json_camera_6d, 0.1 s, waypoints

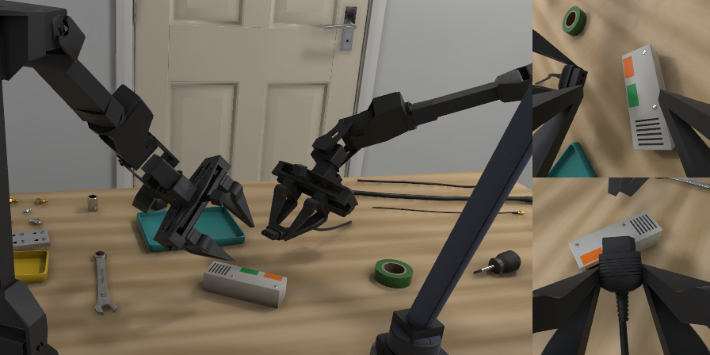R 24 84 1018, -57 78 -26, -73 -33 60, 30. L -44 91 952, 64 64 43, -44 76 -47, 60. Camera 535, 8 -92 -37
{"right": {"position": [0.024, 0.084, 1.018], "rotation": [-0.378, -0.538, -0.754, -0.727, -0.332, 0.602], "gripper": 0.030}, "left": {"position": [-0.044, 0.091, 0.952], "rotation": [0.633, -0.112, -0.766, -0.438, 0.764, -0.474], "gripper": 0.060}}

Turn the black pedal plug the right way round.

{"right": {"position": [0.023, 0.083, 0.993], "rotation": [-0.398, -0.631, -0.666, -0.612, -0.358, 0.705], "gripper": 0.021}, "left": {"position": [-0.038, 0.079, 0.941], "rotation": [0.537, 0.130, -0.833, -0.455, 0.877, -0.157], "gripper": 0.059}}
